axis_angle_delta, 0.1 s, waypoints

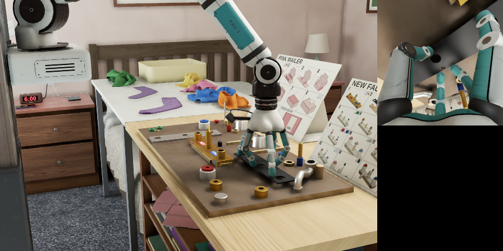R 599 -270 47, -1 -1 -100, 100 -2 -1, 48, tips 0 -34 147, 90 -30 144, 17 26 147, -18 26 146, -93 -30 144. Base. Camera 5 -1262 457, 34 90 -26, 93 -36 -2

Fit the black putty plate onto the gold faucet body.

position: -0.6 1.3 5.0; rotation: 0.93 -0.37 0.01 0.7; gripper: 3.3; thumb: 0.0 0.8 -0.3; index: -0.1 0.0 0.0; middle: -0.2 -0.7 -0.3; ring: 0.3 -0.5 -0.2; little: 0.3 0.0 0.1
base: 0.0 0.0 0.0
